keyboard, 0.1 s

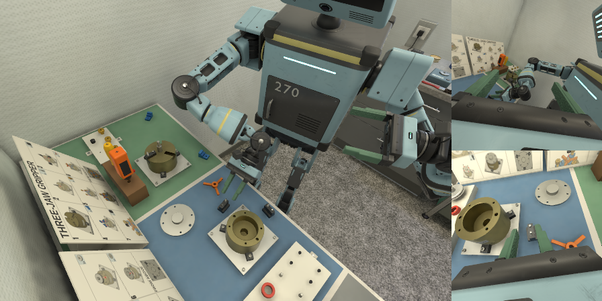R 52 696 441, -46 64 -61, -80 0 60, 34. L 319 353 407, -92 7 39, 37 -23 90, 110. Base. Camera 771, 4 73 68, 100 -5 0

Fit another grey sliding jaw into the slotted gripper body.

R> a2 f3 s1
